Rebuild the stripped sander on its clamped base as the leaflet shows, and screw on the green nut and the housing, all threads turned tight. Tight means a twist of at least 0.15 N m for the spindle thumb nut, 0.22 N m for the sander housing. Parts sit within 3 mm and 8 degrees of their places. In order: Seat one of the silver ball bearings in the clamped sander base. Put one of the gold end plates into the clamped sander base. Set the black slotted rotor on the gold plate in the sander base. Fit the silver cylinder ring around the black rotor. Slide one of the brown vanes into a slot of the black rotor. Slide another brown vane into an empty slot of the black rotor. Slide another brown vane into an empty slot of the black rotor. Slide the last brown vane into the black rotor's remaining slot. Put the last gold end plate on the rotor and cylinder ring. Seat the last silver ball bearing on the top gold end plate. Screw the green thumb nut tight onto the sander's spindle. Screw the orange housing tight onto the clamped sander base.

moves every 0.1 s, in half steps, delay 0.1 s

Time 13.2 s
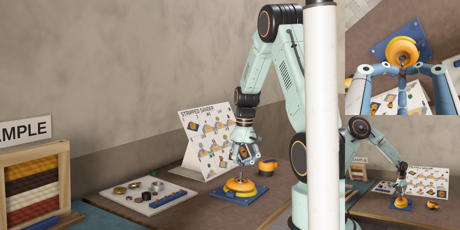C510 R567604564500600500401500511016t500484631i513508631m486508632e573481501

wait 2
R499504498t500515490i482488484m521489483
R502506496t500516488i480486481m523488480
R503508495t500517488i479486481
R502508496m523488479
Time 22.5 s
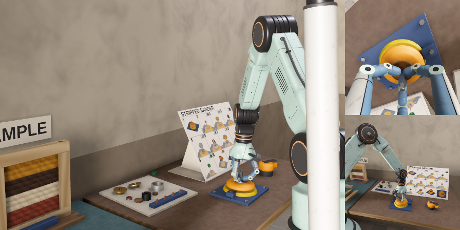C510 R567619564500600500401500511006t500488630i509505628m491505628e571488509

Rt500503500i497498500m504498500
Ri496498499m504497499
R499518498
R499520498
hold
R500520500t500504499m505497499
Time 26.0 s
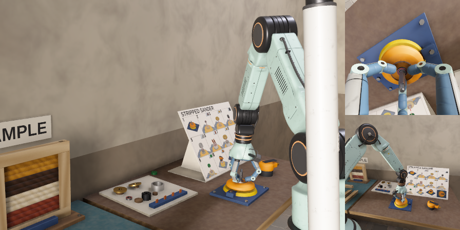C510 R567619564500600499401500511028t500476631i519511630m481511630e571488510

R500482500t500498501
R500486500t500499501
Rm499500501
hold
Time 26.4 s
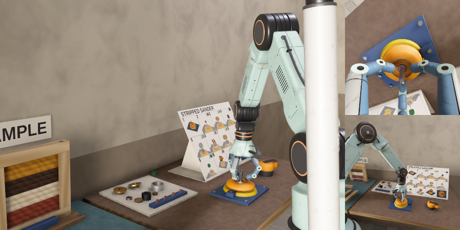C510 R567616564500600499401500511035t500474633i522513632m478512632e572487508

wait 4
R500506500t500511500i491494501m509495500
R500512500t500503499i498499499m503499499
Rt500504500i497498500m504498500
Rt500502500i495497500m505497500
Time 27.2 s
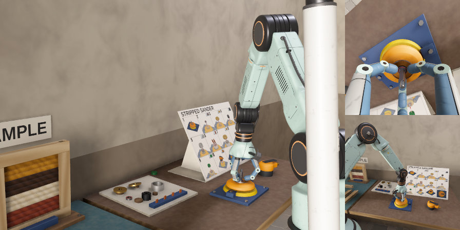C510 R567618564500600499401500511025t500480632i518510632m482510632e571488509

R500502500t500503500i496498500m504498500
Rt500504500i496498500m504497500
R500502500t500502500i499500500m501500500
R500502500t500502499i496498498m504498498
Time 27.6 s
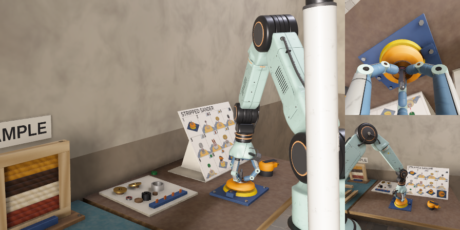C510 R567618564500600499401500511017t500483633i514508632m486508633e571488509

R500504500t500502500i498499500m501500500
Rt500502499i497498498m503498498
R500504500t500504497i494496496m507496496
Rt500506496i491495494m509494494
R500506500
Rm509495494
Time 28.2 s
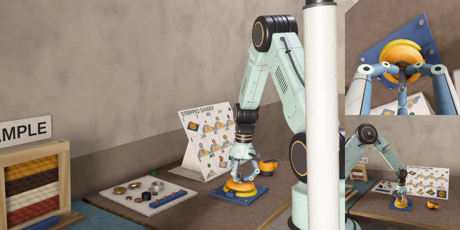C510 R567618564500600499401500511015t500483633i514508632m487507632e571488509

hold
R500508500
hold
R500508500
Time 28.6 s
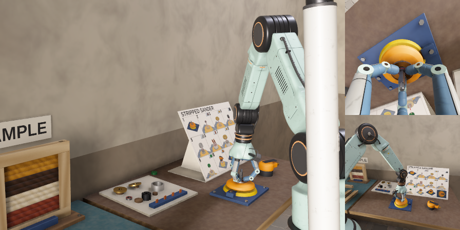C510 R567618564500600499401500511015t500483633i514508632m487507632e571488509

R500510500
hold
R500512500
hold
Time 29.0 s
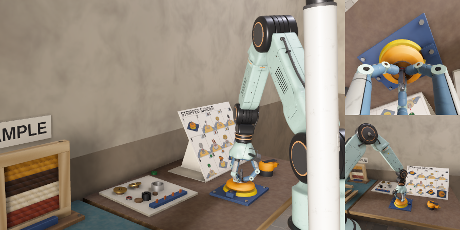C510 R567619564500600499401500511015t500483632i514508632m487507632e571488509

R500512500
hold
R500514500
hold
R500516500
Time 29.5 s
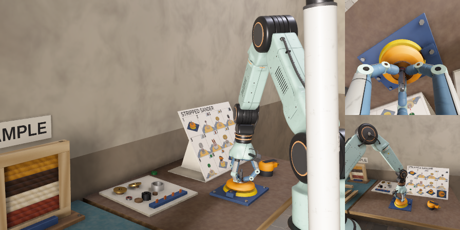C510 R567619564500600499401500511016t500483632i514508632m487507632e571488510

hold
R500518500
hold
R500520500
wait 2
R500510500t500503499i495497498m505497498
R500502500t500500501i499500500m501500500
R500500500t500498500i502501500m498501500
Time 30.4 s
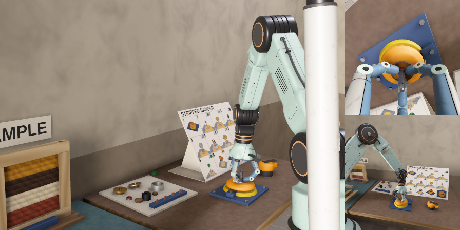C510 R567619564500600499401500511016t500483631i514508631m487507631e571488510

Rt500495500i504502500m496502500
Rt500491501i508504500m492505500
Rt500491501i507504501m493504501
Rt500492501m494503501
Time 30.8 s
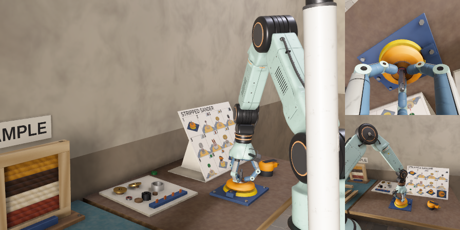C510 R567619564500600499401500511024t500479632i517510631m484509631e571488509

R502500499m497502501
R502496499t500496501
R500490500t500498501
Rt500501500
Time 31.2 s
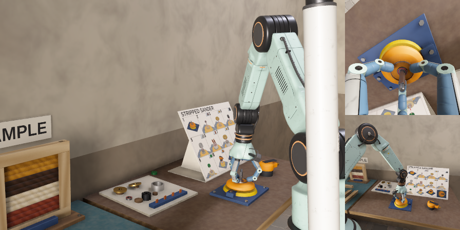C510 R567618563500600499401500511036t500471633i522512632m478512632e571488509

hold
R500500500
Rt500503500
hold
hold
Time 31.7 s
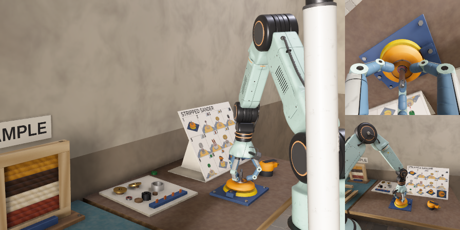C510 R567617564500600499401500511035t500473633i522512632m478513632e571487508

hold
R500502500t500511500i491495500m509495500
R500504500t500502499i498499499m502499499
R500504500t500503500i497498500m503498500
Rt500502500i496498500m504497500
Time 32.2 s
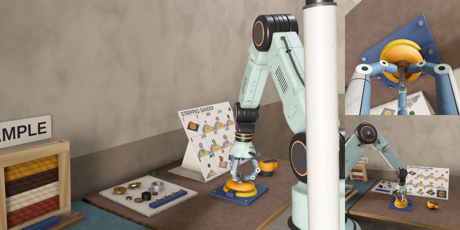C510 R567618564500600499401500511024t500480633i517510632m482510633e571488509

R500502500t500503501i497498501m504498501
Rt500504500i496498500m504498500
R500502500t500504500i497498500m503498500
R500504500t500502498i497498498m504498498
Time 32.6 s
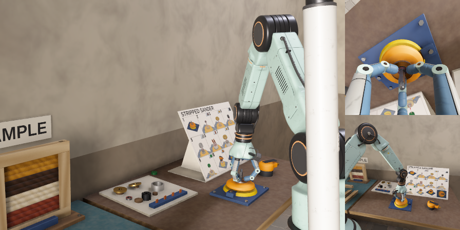C510 R567618564500600499401500511019t500482633i515509633m485509633e571488509

Rt500502500i499499500m501499500
R500502500t500502498i497498498m503498498
R500504500t500504497i494497496m506496496
Rt500506496i491495494m509495494
R500504500
R500506500
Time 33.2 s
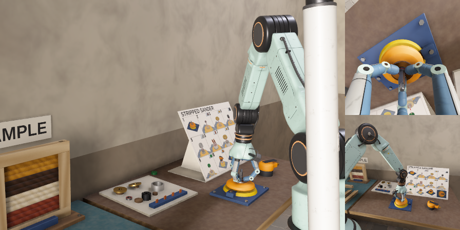C510 R567619564500600499401500511015t500483632i514508632m487507632e571488509

hold
hold
R500508500
hold
R500510500
hold
R500512500
hold
R500512500
R500514500
hold
R500516500
hold
R500518500
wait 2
R500520500
R500522500
R500524500
hold
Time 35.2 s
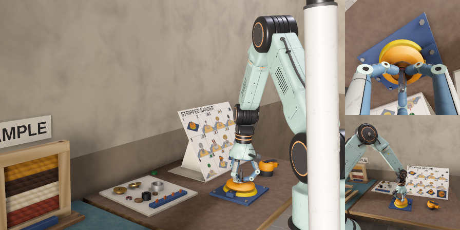C510 R567619564500600500401500511016t500483631i514508631m487508631e571488510

hold
R500512500t500503499i495497498m505497498
R500502500t500500501i499500500m501500500
R500500500t500498500i502501500m498501500
Rt500495500i504502500m496502500
Rt500491501i507504500m492505500
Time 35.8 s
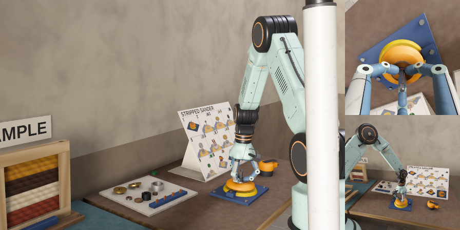C510 R567619564500600499401500511016t500483631i514508631m487508631e571488509

Rt500491501i507504501m493504501
Rt500492501
R500500500i503502501m497502501
R500496500t500496501
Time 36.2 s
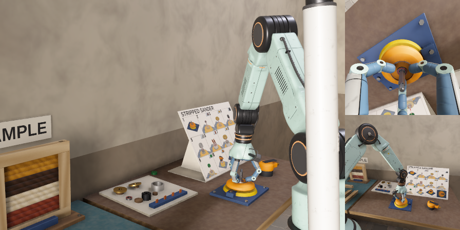C510 R567619564500600499401500511033t500474632i521512632m480512632e571488509

R500490500t500498501
Rt500501501
Rt500502500
R500500500
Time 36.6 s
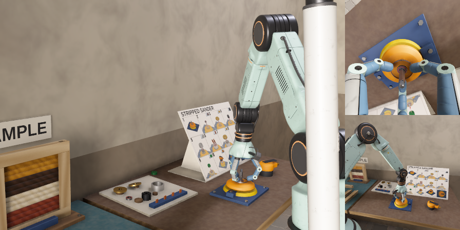C510 R567617564500600499401500511037t500470633i522512632m478513632e571488509

Rt500503499
Rt500502500
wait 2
R500502500t500511500i490495500m510494500
R500504500t500502499i498499499m502499499
R500504500t500503500i497498500m503498500
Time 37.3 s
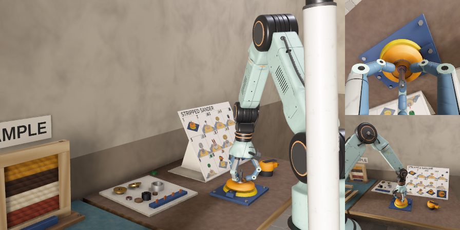C510 R567617564500600499401500511032t500476633i521512632m479512632e571488509

Rt500502500i496498500m504498500
R500502500t500503501i497498501m503498501
Rt500504500i496498500m504498500
R500502500t500504500i497498500m503498500
